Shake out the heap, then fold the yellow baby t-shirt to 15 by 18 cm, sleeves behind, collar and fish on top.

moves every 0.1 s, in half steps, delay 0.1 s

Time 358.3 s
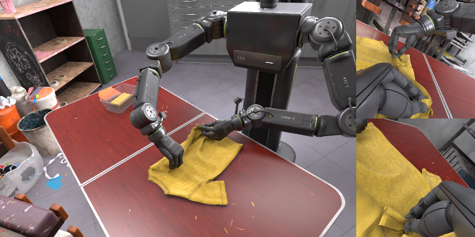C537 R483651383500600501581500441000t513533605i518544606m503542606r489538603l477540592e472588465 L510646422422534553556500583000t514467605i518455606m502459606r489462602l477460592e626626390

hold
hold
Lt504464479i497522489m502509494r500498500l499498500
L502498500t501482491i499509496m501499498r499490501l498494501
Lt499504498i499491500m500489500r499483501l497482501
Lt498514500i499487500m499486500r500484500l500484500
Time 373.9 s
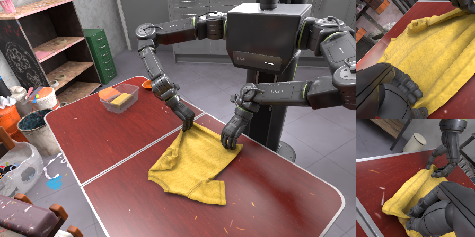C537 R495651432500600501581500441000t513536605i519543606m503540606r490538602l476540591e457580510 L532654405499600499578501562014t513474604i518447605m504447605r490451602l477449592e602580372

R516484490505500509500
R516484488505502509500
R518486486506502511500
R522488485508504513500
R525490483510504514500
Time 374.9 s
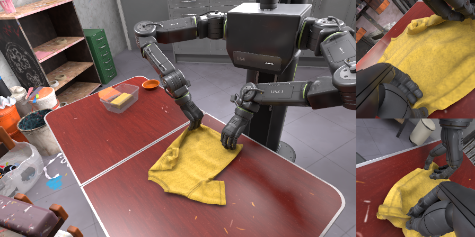C537 R501647427485598512577519439000t513536604i519543606m503540606r490538602l476540591e458574496 L532654405499600499578501562014t513474604i518447605m504447605r490451602l477449592e602580372

R525508479508506513500e517486440
R523510481508506513500
R523512483508506511500
R518512484
R516512486505504505500
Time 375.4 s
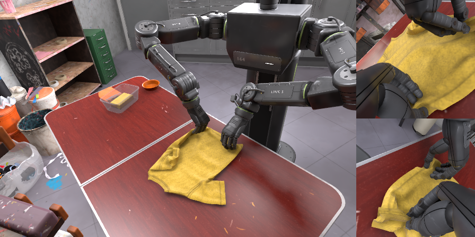C537 R505648423477595519572530438000t513536604i519544606m503540606r490538602l476540591e461571486 L532654405499600499578501562014t513474604i518447605m504447605r490451602l477449592e602580372

R514514490503504505500
R511514492
R511512494502504502500
hold
R504504499
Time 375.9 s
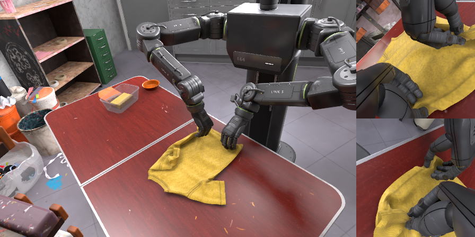C537 R508651421475594522570534437000t513536604i519544606m503540606r490538602l476540591e463572480 L532654405499600499578501562014t513474604i518447605m504447605r490451602l477449592e602580372

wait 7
R500500502
hold
hold
hold
R502502498496500497500t506537476i495475486
R503502496493500493500t504527485i497483492m501494495r499505501l499504501
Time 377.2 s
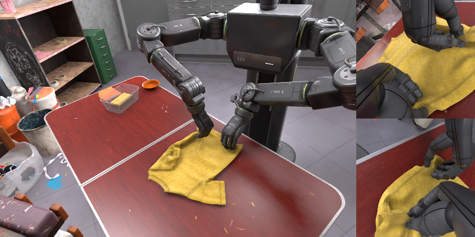C537 R508652421475594523569534437000t513536604i519544606m503540606r490538602l476540591e463572480 L532654405499600499578501562014t513474604i518447605m504447605r490451602l477449592e602580372

Rt501505496i498499498m500506498r500509500l499511501
R502502498t500488500i499512500m500515499r499517500l500516501
R502500500t500484500i499511499m500514500r500512500
Rt500482501i499513499m500514500r501508500
Rt500491500i500506499m500505500r501505500l501505499
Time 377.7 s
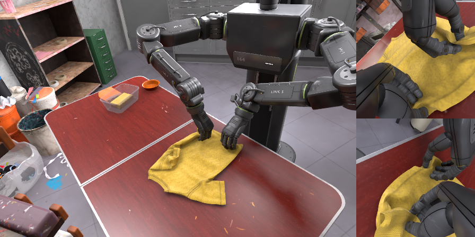C537 R508653420478595520570530436010t513529604i518552606m503552605r489552602l476554593e463573481 L532654405499600499578501562014t513474604i518447605m504447605r490451602l477449592e602580372

Rt500498500i500502500 L502498502
R502488500498500498500m500499500 L502488502
R504476501495500495500t500503500i500501500m500501500r500499500l500499500 L502472500
R504462501493500493500t500507499i500499500m500499500r500497500l500496500 L504458499500500498500
R504456503491500491500t501511498i500497499m500498499 L506448499t500504501i500497500m500496500r500492500l499492500
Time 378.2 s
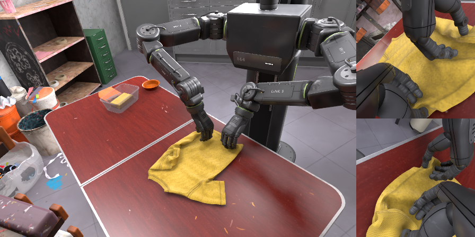C537 R508651420479596519571529435023t513521604i517557605m503557605r490557602l477559592e462573482 L532653405499600500578501563015t513474604i518446605m504447605r490451602l477449592e603580372

R502454502491504491500t501513497i500495499m500497499 L509448495500502498500t500506500i500495500m500494500r500491500l500491500
R497454504489508490500t500495501i500500501m500500501r500503500l500503500e489484533 L509450491500508498500t500505500i500496500r500491500l500491500e525456498
R491454505489514490500i500502501m500501501 L513452482500512500500t500503500
R485456508489520490500t499490502 L518454474500514500500
R474458512489526490500 L524456463500516500500
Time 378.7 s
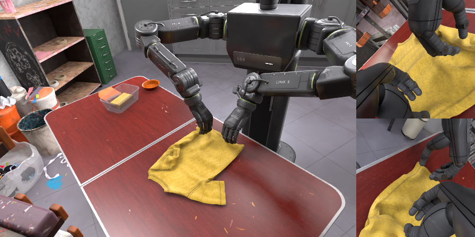C537 R508643420485598513570520431018t513526604i517556605m503556605r490556602l477557592e460570488 L534643404500600500580500560025t513479604i518442605m504441605r490442602l477440592e606572371

R465460517489528490500 L527458453500516500500
R455462520489528492500 L531462442500516500500
R446466524489528492500 L534464434500516500500
R439470528489526492500 L537470427500516500500e594474508
R435474529489526492500 L540476423500516500500e591478511
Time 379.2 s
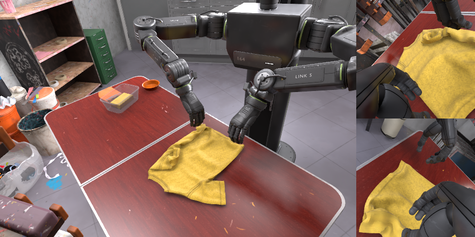C537 R501635423493599508558511419022t513522604i517557605m503557605r490557602l477558592e458569501 L539636394500600500586500551026t513480604i518442605m504441605r490441602l477439592e621566370

R433480531491524493500 L542482421500514500500e583482514
R433486529491522493500 L540486423500512500500
R437492527493520495500 L537490429500510500500
R446494524494516497500 L532494436500510500500
R463496517496512497500 L522496457
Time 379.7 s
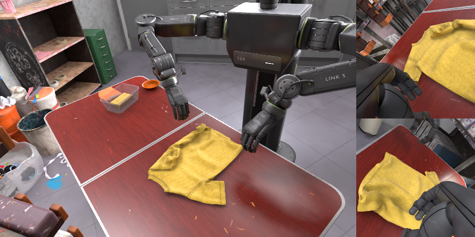C537 R489632428499600502545502411022t513522604i517557605m503557605r490557602l477558592e458571516 L546632380500600500590499543026t513480604i518442605m504441605r490441602l477439592e636563373

L514496476
R491498505
L503498496
hold
hold
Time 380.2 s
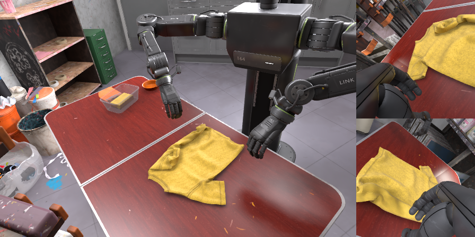C537 R484631430500600500540501408022t513522604i517557605m503557605r490557602l477558592e458572521 L548632374500600500592499540026t513480604i518442605m504441605r490441602l477439592e641563374

R515500492500496500500t500499500i500501500m500501500r500501500l500501500 L491500495500504502500t500499500i500501500m500501500r500501500l500501500
R531500484500494500500 L482500485500508502500t500496500i500502500
R548500475500490500500e497490451 L471500476500512500500t500499500i500501500
R559500468500488500500 L464500470500514500500t500496499i500502500e461488492
R568500463500486500500 L459500466500518500500t500501500i500499500e455488491
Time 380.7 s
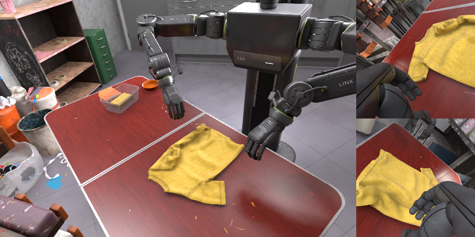C537 R487632428500600501542501409024t513522604i518558605m503558605r490558602l477559592e458571518 L546632372500600500593500537023t513478604i518443605m504442605r490442602l477440592e639563374

R574498462498484500500 L453500463498520502500e451486491
R579500459498482500500 L451502463498522502500i500499500e443488492
R583502458498480500500 L449504462498524502500e445496492
R585504456500480500500 L449504462500524502500
R587504456500480500500 L447506462500526502500
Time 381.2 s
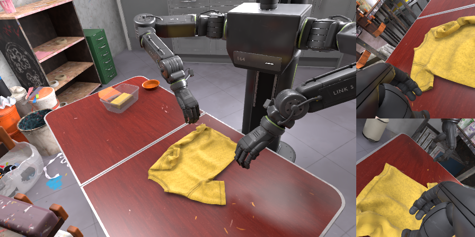C537 R501632420500600500552501414024t513521604i518558605m503558605r490558602l477559592e458568504 L537632365500600500597500525023t513478604i518442605m504442605r490442602l477440592e629560372

R587504458498480500500 L449506464500526502500
R587504460498478500500 L448508466500526502500
R584506462498478500500 L452510471500526502500
R582508461498478500500 L453512475500526502500
R578512465498480498500 L457516478498524502500
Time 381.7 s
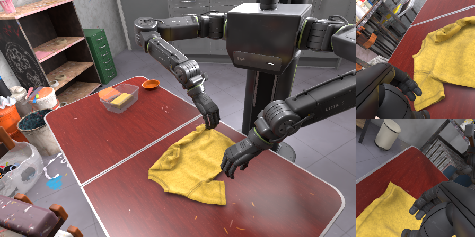C537 R517633412499600500563501422024t513521604i518558605m503558605r490558602l477559592e461568487 L527634358500600501600500508024t513478604i518442605m504442605r490442602l477440592e620565371

R573516468498480498500 L460522480498520502500
R569526472498482498500 L464530485498516502500
R564538475498482498500 L467536489500512502500
R558548478498484500500 L471542492500510502500
R551552481498484500500 L475544492500508502500
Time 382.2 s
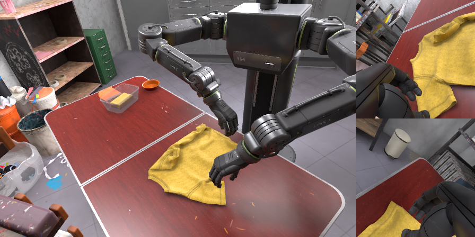C537 R531637405500600500573500431024t513521604i518558605m503558605r490558602l477559592e466572473 L519639354500600500600500494024t513478604i518442605m504442605r490442602l477440592e611574370

R542550486498486500500 L479542495
R536544489498488498500e523528467 L482536497500506502500e467528505
R525530494 L488524500e477520505
R514516498
hold
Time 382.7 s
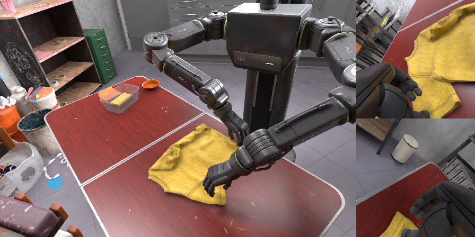C537 R539646401501600499579499438024t513521604i518558605m503558605r490558602l477559592e471577465 L515646353499600501599501490024t513478604i518442605m504442605r490442602l477440592e605580371

L500500502498500500500
hold
hold
R500506502 L502504502
R500514502 L502512502
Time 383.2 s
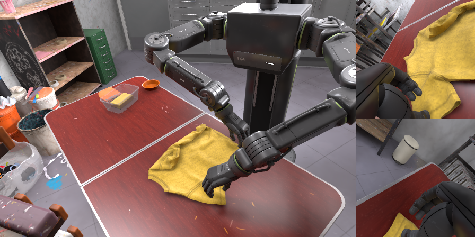C537 R540647401501600499579498438024t513521604i518558605m503558605r490558602l477559592e471578465 L515647352499600500599501489024t513478604i518442605m504442605r490442602l477440592e605580371

R500522502 L502520502
R500526502 L502524502
R500528502 L502526502500500498500
R500526502 L504522503
L502514502
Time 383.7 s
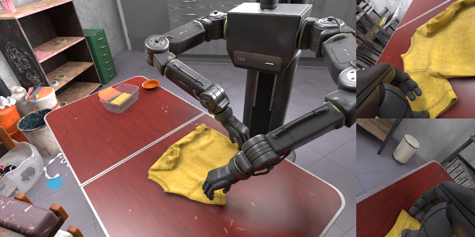C537 R539651401501600499579498438024t513521604i518558605m503558605r490558602l477559592e472580465 L515651353499600500599501489024t513478604i518442605m504442605r490442602l477440592e604583372

L502508502
hold
hold
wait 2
R502502502 L502500502
R502504502 L502502502
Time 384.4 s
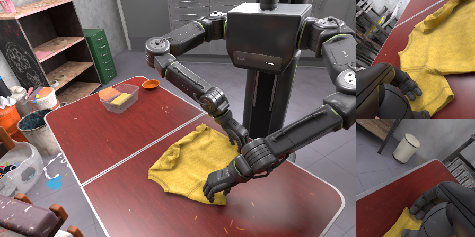C537 R539653401501600499579498438024t513521604i518558605m503558605r490558602l477559592e472582464 L515653353500600500599500489024t513478604i518442605m504442605r490442602l477440592e604584372

R502506502 L502506502
R500506502 L502506502
R500506502 L500506502
R500506502 L500506502
hold
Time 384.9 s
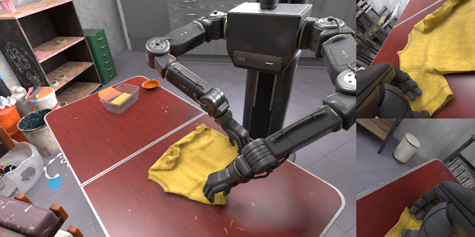C537 R539654401501600499579498439024t513521604i518558605m503558605r490558602l477559592e472582464 L515654353500600500599501489023t513478604i518442605m504442605r490442602l477440592e604585372

hold
Rt500499501 Lm500501501
Lt500501501
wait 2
Lm499499500
hold
Rt501498500 Li500499501
Lt500501500
hold
Li500499500
hold
R500504502502502502500 L502504502t500501500m501499501
R500504500503502505500
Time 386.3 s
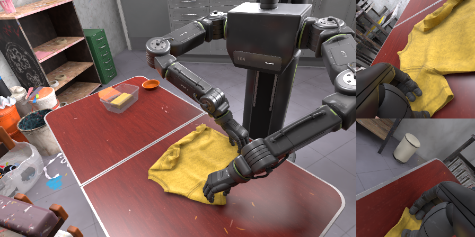C537 R539654401501600499579499439024t512521604i517558605m503558605r490558602l477559592e472582464 L515654353499600500599501489023t513479605i518443605m503443605r490442602l477440592e603585372

Rt501498501 Lm501499500
hold
R500506502 Li500498500
hold
Lt500501500
hold
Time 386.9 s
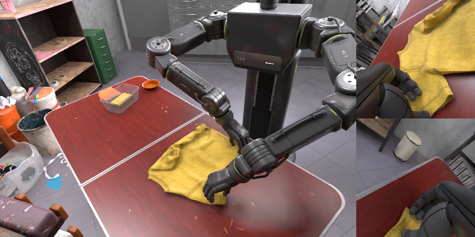C537 R539654401499600500578501438024t513521605i517557605m503557605r490558602l477559592e473582463 L515654353499600500599501489024t513479604i518442605m504442605r490442602l477440592e603585372

hold
R500506502502500500500t500505500i500495500m500496500r500495500l500495500 Lt500496500i500504500m499504500r500505500l500504500
R500504502502498500500t500506500 L502506500i500505500
Ri500495500m500495500r500495500l500495500 Lt500496500m500505500l500505500
Rt500506499i500495500m500496500r500494500l500495500 L502504500t500496500i500505500m500505500r500505500l500505500
R500506502t500506499i500495500m500496500r500494500l500495500 Lt500496500i500505500m500505500r500505500l500506500
Ri500495500m500496500r500494500l500495500 Lt500496500i500505500m500505500l500506500
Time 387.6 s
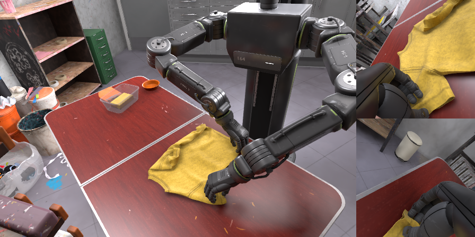C537 R539654401499600501579502439012t512527605i517551605m503551605r490551603l476553592e473582463 L515654353499600500599501489014t513475604i517448605m503448605r490448602l477446592e603585372

R500504502t500504500i500495500m500496500r500494500l501495500 L502506502t500496500i500505500m500505500r500505500l500506500
Rt500504500i500495500m500496500r500494500l501495500 Lt500496500i500505500m500505500r500505500l500506500
Ri500495500m500496500r500494500l500495500 Lt500496500i500505500m500505500r500505500l500506500
R500506502t500505500i500494499m500496500r500494499l500495500 L502504502t500495500i500505500m500505500r500505500l500506500
Rt501506500i500494499m500496501r500495499l500495500 Lt500495500i500506499m500505500r500505500l500506499
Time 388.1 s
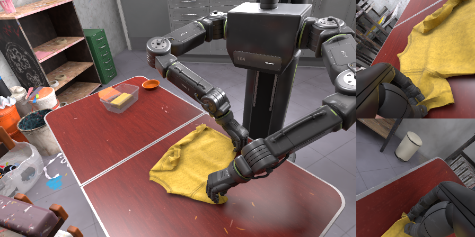C537 R539654401499600501579501439003t512530605i518545606m503546605r490542603l477545592e473582463 L515654353499600500599501489003t512470605i517455606m503455605r490456602l477455592e603585372

Ri500494498m500495500l500496500 Lt500494500i500506499m500505500r500505500
Rt501502499m500494500 Li500506498m500506499r500504500
R498506502t501512497i499494498m500497499 Lt502482493i499510496m501505497
Rt503528488i498487494m501493496 Lt504467484i498518492m501510495
Rt506541478i497481490m501491494 Lt506457473i497523487m502513492
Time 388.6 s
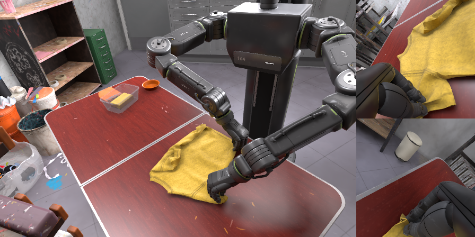C537 R540654401499600501579501439000t512529606i518541605m503543606r490538602l476540592e473582463 L515653353499600500599501489000t512470606i518458605m503458606r489461602l477460591e603585372

Rt507544474i497477488m501488493 Lt506457474m502513493
Lm503511494
hold
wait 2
R500502502498500498500 L500500502
R500498502 L497494504500502500500
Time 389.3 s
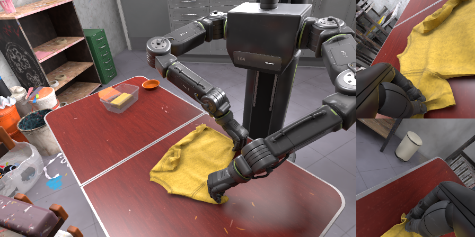C537 R539654401499600501579502439000t512533605i518543606m504542605r490538602l476540592e473582463 L515654353500600500599501489000t513468605i518457606m503461605r489462602l477460591e603585372

R497492504497500495500 L495486505500504500500
R497488504495500493500 L495478509498506500500
R495484505493502491500 L492472511
R495482507491502491500 L492468511498506500500
R495482509492502489500 L490470513500506500500
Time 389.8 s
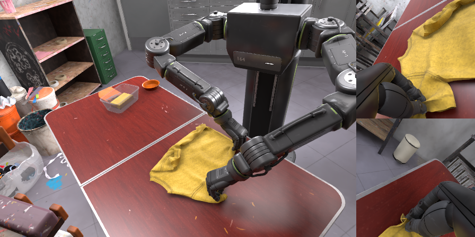C537 R539653401502600499579498439000t512534605i518543606m504542605r490538602l476540592e471582465 L514651353500600500599500487000t513468605i518457606m503461605r489462602l477460591e603583372

R493482509492500489500 L486470514500506500500
R490484511492500489500 L483470518500508500500
R488484510490502488500 L479470519500508500500
R486484512490502486500 L476470523500508500500
R484484514488502486500 L472472524500508498500
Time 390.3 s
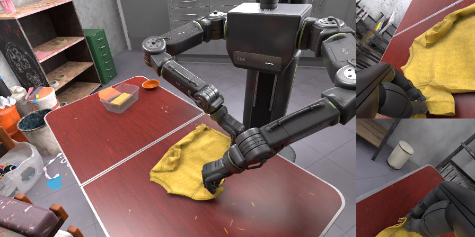C537 R537649403509599493578488438000t512534605i518543606m504542605r490538602l476540592e468583471 L511646356500600499599500483000t513468605i518457606m503461605r489462602l477460591e602581372

R484486516488502486500 L470474526500508500500
R483490518488502486500 L468478528500508500500
R483494518490502486500 L467482530500510500500
R483496518488502484500 L465488529500510498500e460492514
R481500517488502484500 L465494531499510496500e453494515
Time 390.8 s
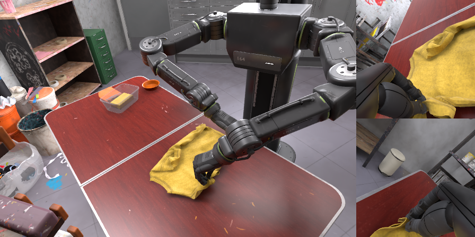C537 R534647405518597485575477439000t512534605i518543606m504542605r490538602l476540592e464585479 L506641360500600500597500477000t513467605i518457606m503461605r489462602l477460591e597580373

R481500517488502484500 L463498531499510496500
R481502517488500486500 L463502531497508493500
R482500516488500486500 L463502531497508493500
R484502516488502486500 L463504531497510493500
R484502516490502486500 L465504529497510493500
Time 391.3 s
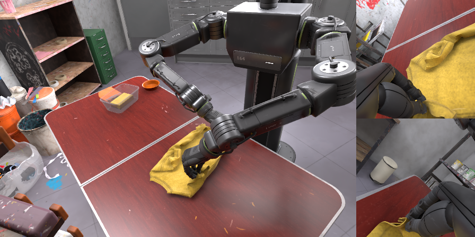C537 R531647408527594477572465440000t512534605i518543606m504542605r490538602l476540592e462591488 L498641366503600499596496471000t513467605i518456606m503461605r489462602l477460591e588579376

R486502516490502486500 L468506528497508493500
R486504516490502486500 L472508526497506493500
R486506514490502486500 L474512527497506493500
R486508514490502488500 L476514525
R488510512490502488500 L476518523499506496500
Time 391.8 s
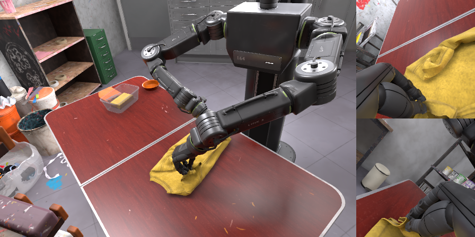C537 R528647410535589471568454442000t512534605i518543606m504543605r490538602l476540592e462600498 L492642371508600497594491466000t513467605i518456606m503462605r489462602l477460591e580580381

R488512512489502490500 L479518519499504496500
R490512511491502491500 L481520517497504495500
R490512511491502491500 L484518516497504495500
R491510509493502493500 L486518514497504495500
R493510507493502493500 L490516513
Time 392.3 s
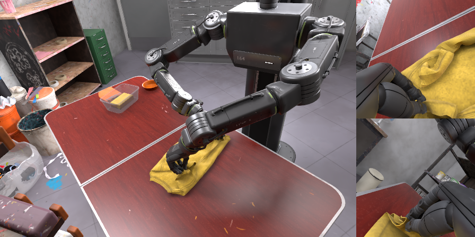C537 R526649412541584465564446445000t512534605i518543606m504543605r490538602l476540592e465607505 L488646374511599495592488464000t513467605i518456606m503462605r489462602l477460591e573583386

L493512509
hold
hold
hold
L504498503
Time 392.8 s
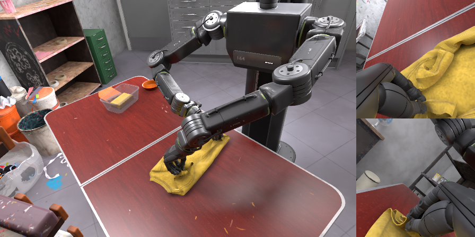C537 R524651413543582462562443446000t512534605i518543606m504543605r490538602l476540592e466611508 L486648376513599494592486463000t513467605i518456606m503462605r489462602l477460591e570585388

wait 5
L504498501
R504498501
hold
hold
hold
R500500502 L502498502
R497500506498500498500 L497498504500500498500
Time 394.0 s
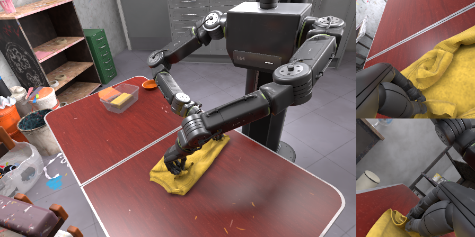C537 R525651413543582462562443446000t512534605i518543606m504543605r490538602l476540592e466611508 L486648376513599494592486463000t513467605i518456606m503462605r489462602l477460591e570585388

R493500509497500495500 L493498507
R490498511495498493500 L491498509
R490498513 L491500509
R490500513497500495500 L491502509
R490504511496500497500 L491504507
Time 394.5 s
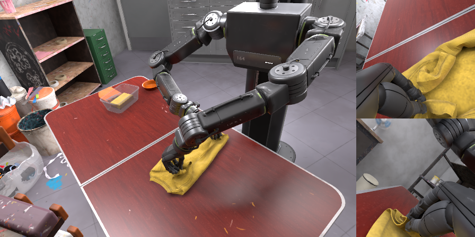C537 R523650415546580461560440448000t512534605i518543606m504543605r490538602l476540592e467613511 L484648377514599495592485463000t513467605i518456606m503462605r489462602l477460591e568585390

R490504511498500498500 L493506507
R493506509 L493506507
R493506507 L495506507e486518514
L497504504
hold
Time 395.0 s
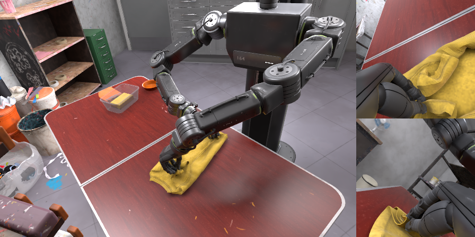C537 R521652417547579460559438448000t512534605i518543606m504543605r490538602l476540592e468614513 L482650378514599495592485463000t513467605i518456606m503462605r489462602l477460591e565587393

R502500502
hold
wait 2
Rt506539475 L504498501502500500500t506460475
Rt505529484i498484492m499495496r499504501l499504501 Lt504470484i498516492m501503497r499496500l499496501
Rt502507496i499500498m499506499r499513501l499510501 Lt501492495i499499499m500490500r500491500l498489501
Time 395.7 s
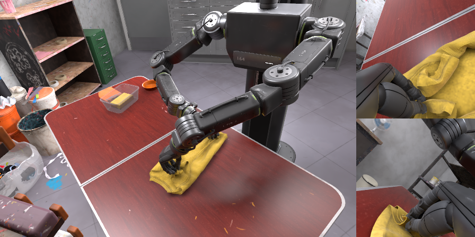C537 R521652417547579460559438448000t512534605i518543606m504543605r490538602l476540592e468614514 L482650378514599495592485463000t513467605i518456606m503462605r489462602l477460591e565588393

Rt501490500i500512500m499511500r499516501l500515500 Lt500509499i499492499m500485501r500483500l499484501
Rt501487500i500515500m500513500r500511500l501514499 L504498503t500512499i500487499m500487500r500488500
Rt501484500i500513499m500511500r501508499 Lt500515501i500487499m500487501r501492500
Rt500492500i500505499m500505500r501505499l501505500 Lt500508501i500492500m500494500r500495500l501495499
Lt500502500i500498500
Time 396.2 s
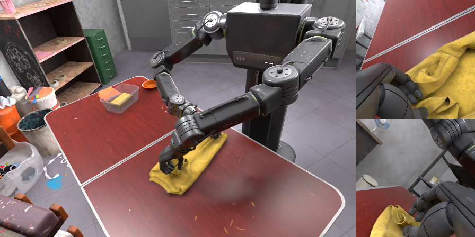C537 R521652417547579460559438448020t512524604i518557606m503556605r489554602l476556592e468614514 L482650378514599495592486463018t513476604i518445605m503446605r489447602l476444592e565588394

Ri500498501l500501500 Lt500499500i500501500
hold
Ri500499500m500499500
Rt500497501
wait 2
R502496500
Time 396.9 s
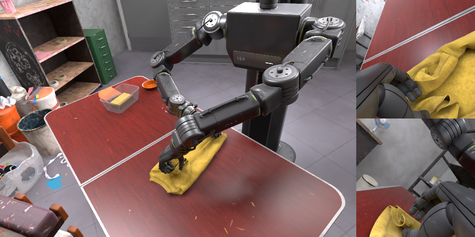C537 R521652417547579460559438448021t513523604i518557605m503557605r490557602l477558592e468614514 L482650378514599495592486463023t513478604i518443605m503443605r489443602l477441592e565588394

R502482500503500505500e487478494 L504488501500500502500
R500464502507500509500t500496501e475458490 L504478501501498504500
R497448504510502514500t500498500e468438487 L506464501501498506500
R495442505512504516500t500501500e465426489 L506458501503496507500e524490477
R493446507516512514500 L508454499503494508500
